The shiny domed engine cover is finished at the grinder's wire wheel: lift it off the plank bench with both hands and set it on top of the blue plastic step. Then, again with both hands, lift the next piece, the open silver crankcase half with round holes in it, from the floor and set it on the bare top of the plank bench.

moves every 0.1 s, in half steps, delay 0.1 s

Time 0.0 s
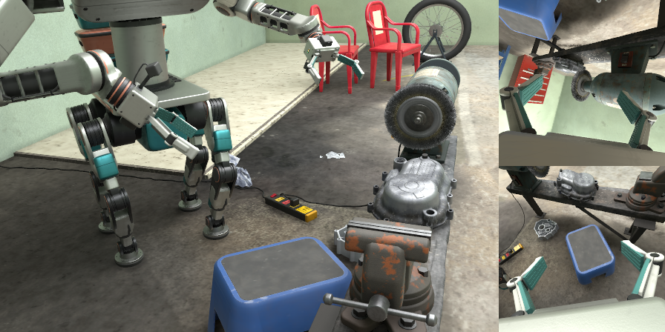C522 R465590508574567508513497401144e334553518 L567588639530551420593504537144e479529734

hold
R504504498499500494500 L500498496502502495500
R508510498495500487494 L499494489501504486497
R514520497494500476500 L498488480503506473500
R522526495491500466495 L498484471503508464500
R527532494489502460500 L498480467505510459500
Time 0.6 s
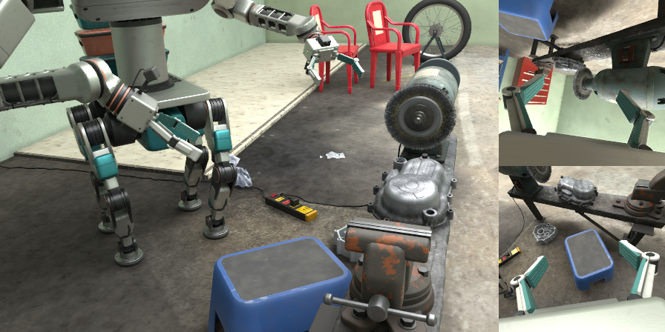C522 R467591507580560506513493401134e333555521 L567586637533549419594494535141e477531733

R530536492487504457494 L499480464505512456496
R532538492486510455500 L497478465507512455500
R534540491486514458492 L496480463506512453500
R535544490487522459500 L496480463504514454500e481532474
R539544488488528466500e541568587 L496482463505518456500e494522485
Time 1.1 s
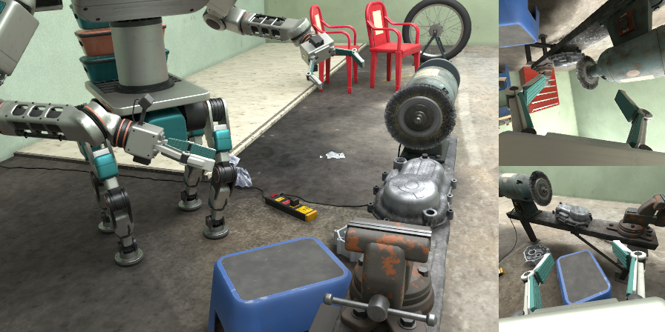C522 R474599506594533498505481402118e332565533 L566582630541540418589462526137e469540727

R542548488491534471491e556578609 L495482462505520459496e503520489
R545546491493540479500e570578623 L494482460505522459500e509520491
R545542498498540485489e562552580 L493484463505520463500e511518491
R540536503502536495500e542514506 L494488469505518468500e511518491
R534534504505532502500e531490460 L494490473505514472500e505520488
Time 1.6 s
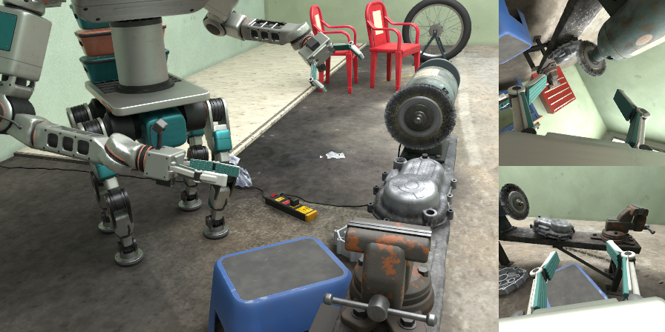C522 R483608504595515473476478405098e343579553 L565578622539531414576436512133e469545724

R531534506507528505487e534488458 L495490475504514475496
R541534516512524509500e548494467 L494490473503516473500
R553538526518520515492e562498472 L494490469504520470497
R560538538522512520500e566492461 L492490465505524468500
R559536545527500519496e560482451 L492490461507528467500
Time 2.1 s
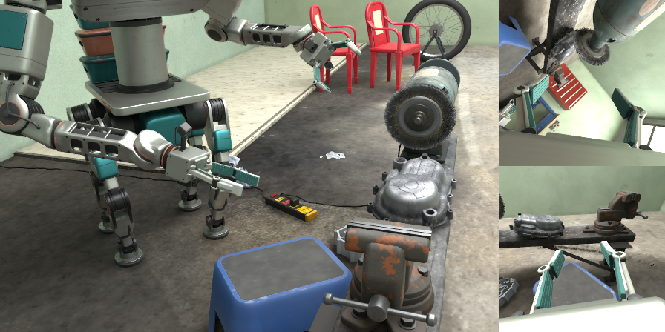C522 R492616507587523457460483410078e352579547 L564576616535526410562421501126e470550720

R551528543527488515500e548474442 L488490458508530466500
R541520537525484512500 L487490457507532464495
R530514529520484507500 L487492457507534467500
R522508522515486503500 L487494457507534467500
R514506513510490501500 L487496457508536468500
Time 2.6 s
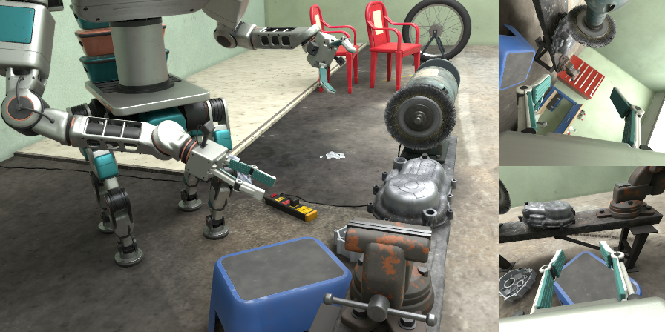C522 R501621515587537468467495406073e362574537 L562574607520524405538409485121e478555718

R506502506505494502500 L486496455508536468495
L486496455509536470500
L486498455509536470497e578512489
R500500500 L486500458509538470500
L486502458508540473497
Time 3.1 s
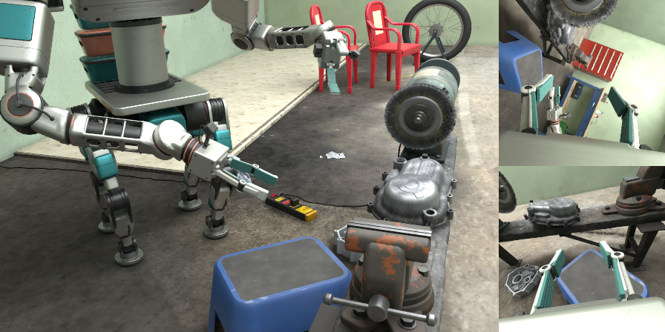C522 R502621517588539472471498404073e364572533 L559574597500527404510404473113e494558716

L486502458508540473500
L486504458508540473497
L487504459506540474500
L487508459507540476500
L487508459507540476500e595490466
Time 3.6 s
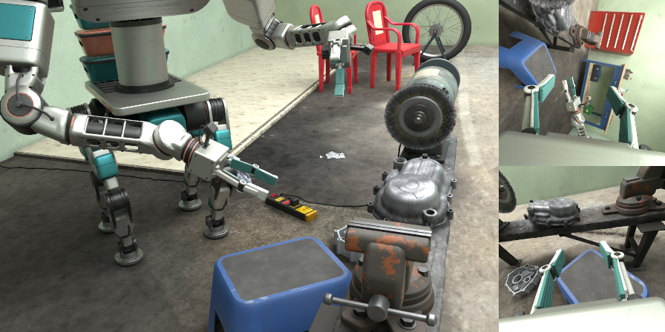C522 R502621517588539472471498404073e364572533 L556574588478534409482407469107e513558713

L488508458507540476495e596488458
L489508460507542476500e594486455
L490510462507542476497
L489512463507542476500
L490512465505542477497
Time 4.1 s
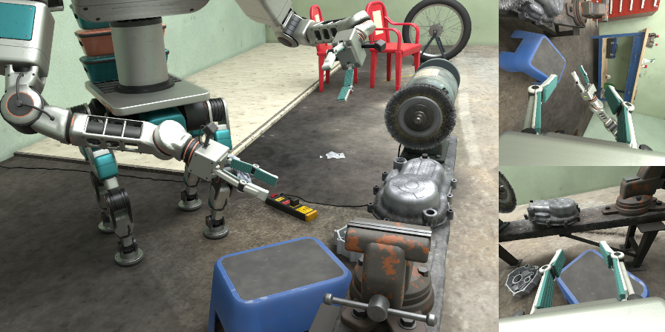C522 R502621517588539472471498404073e364572533 L553576579459544420457413474098e533556704

L491512464505542477500
L492512465505542477497
L494514464504540475500
L495516466503540476497e562484429
L495516466503540476500e552490425
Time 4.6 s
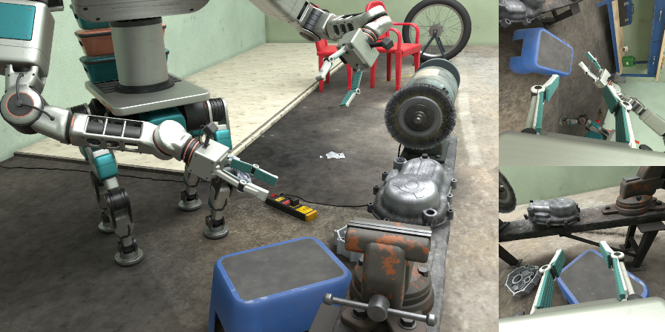C522 R502621517588539472471498404073e364572533 L551579572445555437436424488090e552550691

L495516466503542476497
L498516467502542474500
L499516469502540474497
L500518468502540474500
L500516468501540472497
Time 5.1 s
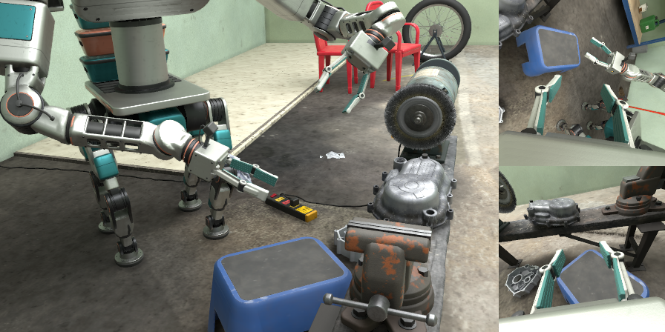C522 R502621517588539472471498404073e364572533 L550583565440567456423437509083e562548675

L503518469499540473500
L504518470499540473497
L507518471499540473500
L509518470498540471497
L510518472498538471500
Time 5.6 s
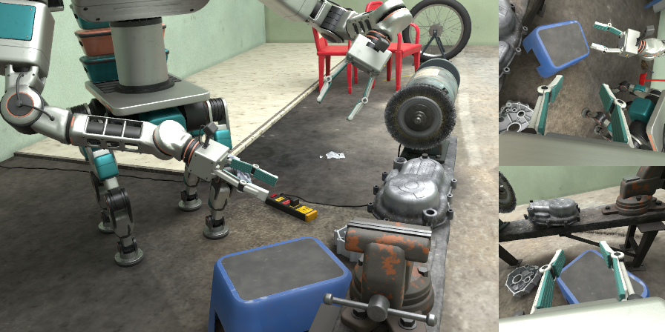C522 R502621517588539472471498404073e364572533 L551587558443578473419452534075e566548658

L511518471498538471497e496506431
L514518472498538471500
L516518471498540471497
L519518471496540472500
L521518472496540472496
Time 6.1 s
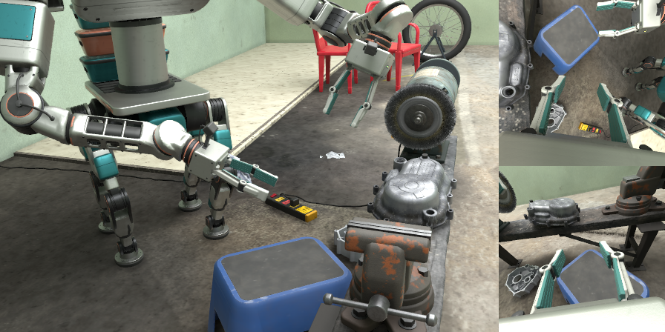C522 R502621517588539472471498404073e364572533 L554591552455588487424470558068e566548643

L522518474496540472500
L524516473496540472497
L528516476496540472500
L532516475496540472496
L535516476496540472500
